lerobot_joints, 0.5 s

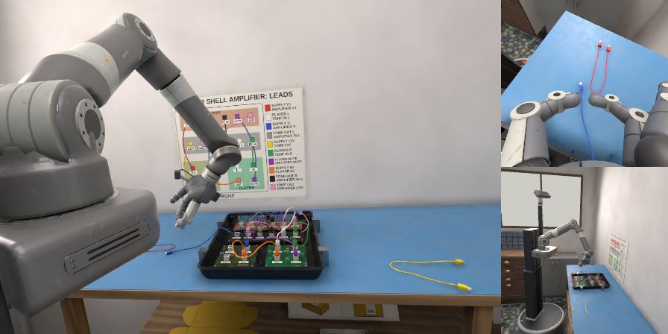R joints -33 56 -31 103 -90 -86 121, 482 225 107, -38 52 -77, 73 68 10, 13, tips 0 -19 158, 30 124 157, 0 17 161, -30 124 157. Torso joints 892. Base. Camera -128 -424 437, 85 50 -19, 49 -87 -8
{"j1.pos": -33.0, "j2.pos": 55.9, "j3.pos": -30.6, "j4.pos": 103.3, "j5.pos": -89.6, "j6.pos": -86.1, "j7.pos": 121.4, "grip.pos": 8, "thumb_x.pos": 0.0, "thumb_y.pos": -19.1, "thumb_z.pos": 158.0, "index_x.pos": 30.3, "index_y.pos": 124.5, "index_z.pos": 157.1, "middle_x.pos": 0.0, "middle_y.pos": 16.9, "middle_z.pos": 160.7, "ring_x.pos": -30.3, "ring_y.pos": 124.5, "ring_z.pos": 156.8, "t1.pos": 892.0, "forward.pos": 0.0, "left.pos": 0.0, "turn_left.pos": 0.0}

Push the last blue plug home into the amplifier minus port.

{"j1.pos": -30.4, "j2.pos": 63.3, "j3.pos": -26.8, "j4.pos": 100.5, "j5.pos": -85.2, "j6.pos": -82.8, "j7.pos": 116.7, "grip.pos": 8, "thumb_x.pos": 0.0, "thumb_y.pos": -19.2, "thumb_z.pos": 158.0, "index_x.pos": 30.3, "index_y.pos": 124.1, "index_z.pos": 157.9, "middle_x.pos": 0.0, "middle_y.pos": 17.0, "middle_z.pos": 160.6, "ring_x.pos": -30.3, "ring_y.pos": 124.2, "ring_z.pos": 157.1, "t1.pos": 892.0, "forward.pos": 0.0, "left.pos": 0.0, "turn_left.pos": 0.0}
